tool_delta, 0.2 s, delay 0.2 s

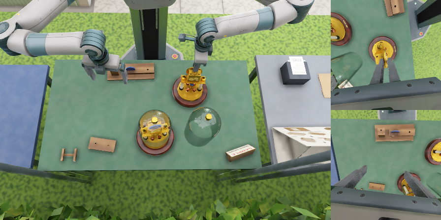R -213 921 470, 1 100 1, 99 -1 -12, 128. L 169 959 555, 0 100 0, 5 0 100, 14. Base. Camera 1189, 3 94 34, 100 -3 0

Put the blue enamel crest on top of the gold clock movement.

R500500500 L505500478 B500500500
